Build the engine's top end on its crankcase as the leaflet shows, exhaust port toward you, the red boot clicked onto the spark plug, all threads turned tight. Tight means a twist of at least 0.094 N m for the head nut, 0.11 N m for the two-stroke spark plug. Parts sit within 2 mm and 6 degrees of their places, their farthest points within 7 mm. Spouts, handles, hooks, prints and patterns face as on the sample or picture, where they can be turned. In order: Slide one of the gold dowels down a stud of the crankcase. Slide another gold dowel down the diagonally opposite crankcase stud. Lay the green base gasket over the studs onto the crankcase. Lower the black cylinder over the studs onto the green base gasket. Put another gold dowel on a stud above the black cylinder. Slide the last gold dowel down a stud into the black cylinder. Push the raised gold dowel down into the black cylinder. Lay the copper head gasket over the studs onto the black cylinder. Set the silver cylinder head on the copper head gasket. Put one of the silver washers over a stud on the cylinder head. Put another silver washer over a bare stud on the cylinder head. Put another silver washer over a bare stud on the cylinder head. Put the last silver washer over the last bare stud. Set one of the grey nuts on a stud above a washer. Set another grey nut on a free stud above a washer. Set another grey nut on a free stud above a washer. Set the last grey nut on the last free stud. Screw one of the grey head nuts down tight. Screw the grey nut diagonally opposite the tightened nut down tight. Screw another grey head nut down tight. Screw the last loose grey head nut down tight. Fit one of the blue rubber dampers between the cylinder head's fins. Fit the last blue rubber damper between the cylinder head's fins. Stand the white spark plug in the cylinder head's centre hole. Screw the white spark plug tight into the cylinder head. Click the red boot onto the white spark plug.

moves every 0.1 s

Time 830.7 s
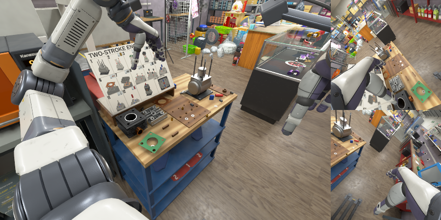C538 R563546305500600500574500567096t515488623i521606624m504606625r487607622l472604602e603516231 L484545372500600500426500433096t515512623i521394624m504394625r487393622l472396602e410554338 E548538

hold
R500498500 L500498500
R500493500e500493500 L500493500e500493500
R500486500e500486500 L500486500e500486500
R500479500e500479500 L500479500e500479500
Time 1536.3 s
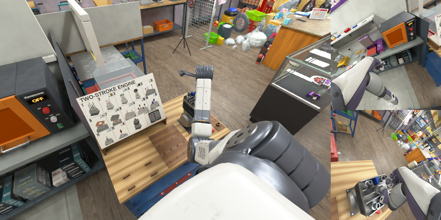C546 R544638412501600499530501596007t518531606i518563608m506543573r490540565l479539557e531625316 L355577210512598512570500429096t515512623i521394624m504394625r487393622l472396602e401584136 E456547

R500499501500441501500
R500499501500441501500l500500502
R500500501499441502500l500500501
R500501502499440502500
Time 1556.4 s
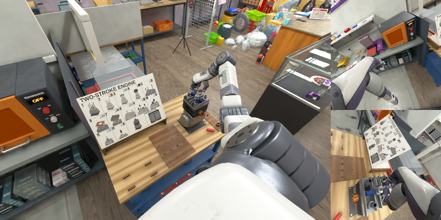C546 R543637413500600500402500521000t517535606i519556607m506543572r490540563l479539557e560606334 L355577210512598512570500429096t515512623i521394624m504394625r487393622l472396602e401585136 E456547

R500500500500530500500t506530476i507472476m500500497r500500497l501500497
R500501500500529499500t506530476i507472475m500500497r500500497l500500498
R500501500500529499500m500500497r500500497l500500498
R500501500500529500500
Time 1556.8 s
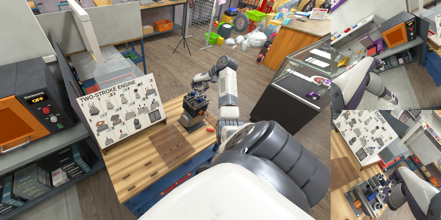C546 R544637413500600500418500557000t517536607i519557608m506543568r490540560l479539554e557614327 L355577210512598512571500429096t515512623i521394624m504394625r487393622l472396602e401584136 E456547

R500501500500530500500t506529475m500500497r500501497l500501498
R499501500500530500500
R499501500500529499500i507471474m500500497l500501498
R499501500500525499500e483511490
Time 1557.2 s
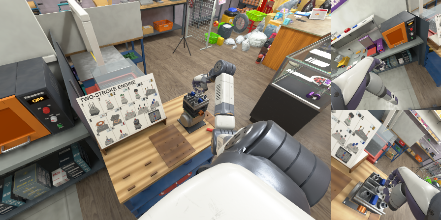C546 R544637413500600500442500581000t516536606i519557608m506544565r490540557l479540552e552621320 L355577210512598512571500429096t515512623i521394624m504394625r487393622l472396602e401584136 E456547

R500501500500518499500m500501498r499501499l500501499
R500501501500513500500
R500501501500510500500
R500501500499510500500r500502499
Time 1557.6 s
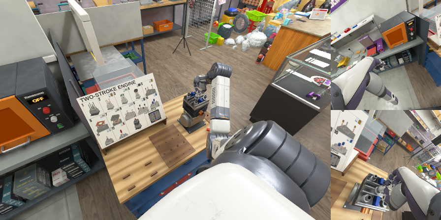C546 R544637413500600500464500593000t514537606i519557608m506544563r490541556l478541551e548623318 L355577210512598512570500429096t515512623i521394624m504394625r487393622l472396602e401585136 E456547

R500500501500497500500
hold
hold
hold
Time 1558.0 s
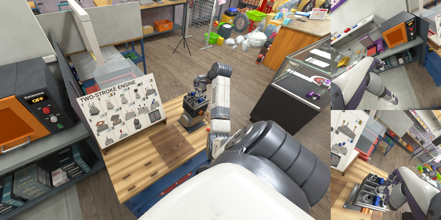C546 R544637413500600500461500592000t515537606i519557608m506544563r490543556l478541551e549623318 L355577210512598512570500429096t515512623i521394624m504394625r487393622l472396602e401585136 E456547

hold
R500500500500509500500
R500500500500516500500
R500500500500514500500
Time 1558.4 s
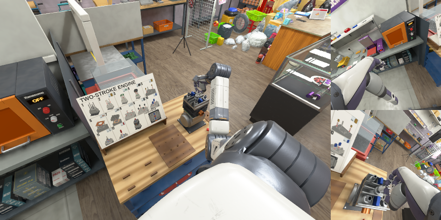C546 R544637413499600500470499595000t514537606i519557608m506544563r490543556l478541551e547624317 L355577210512598512570500429096t515512623i521394624m504394625r487393622l472396602e401585136 E456547

hold
hold
hold
R501500501500501499500
Rt510529475i507471474m500501500
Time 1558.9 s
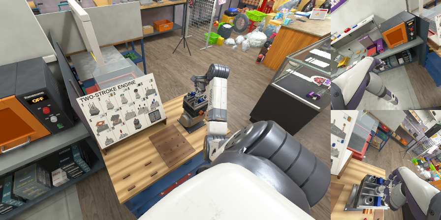C546 R544637413500600501476499597000t514537606i519557608m506544563r490543556l478541551e546624317 L355577210512598512570500429096t515512623i521394624m504394625r487393622l472396602e401585136 E456547

R501500500500506500500
R501500500500509500500
R501500500500508500500
hold
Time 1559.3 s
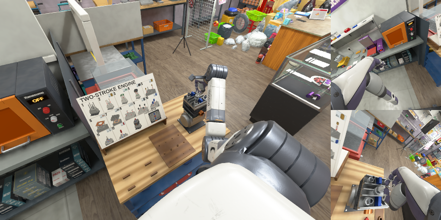C546 R545637413500600501483499598000t514537607i519557608m506545563r490543556l478541551e545625316 L355577210512598512570500429096t515512623i521394624m504394625r487393622l472396602e401585136 E456547

hold
R500501500499501500500
hold
hold
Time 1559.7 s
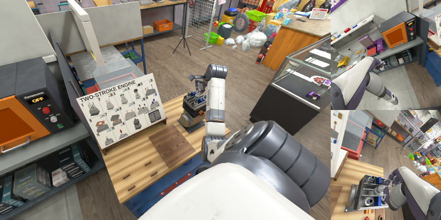C546 R545637413500600500485500599000t515537607i519557608m506545563r490543556l478541551e544625316 L355577210512598512570500429096t515512623i521394624m504394625r487393622l472396602e401585136 E456547

R500501500500507500500
R500501500500512500500
R499500500500511500500
hold
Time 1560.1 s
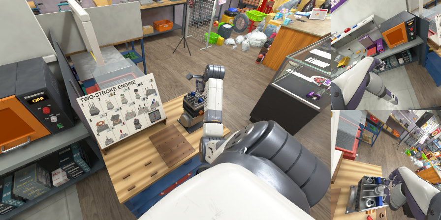C546 R545637413500600501495499600000t514537607i519557608m506545563r490543556l478541551e542625316 L355577210512598512570500429096t515512623i521394624m504394625r487393622l472396602e401585136 E456547

Rt511529474
hold
hold
Rt506517489i503483489
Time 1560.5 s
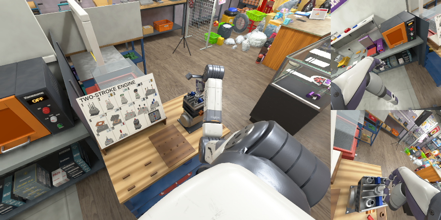C546 R545637413500600500496500600000t515537607i519557608m506545563r490543556l478541551e541625316 L355577210512598512570500429096t515512623i521394624m504394625r487393622l472396602e401585136 E456547

Rt499500500i500499500
Rt499498500i500502500
Rt499496500i499505500
R499501500t501492500i499508500m500499503r500499502l500499502
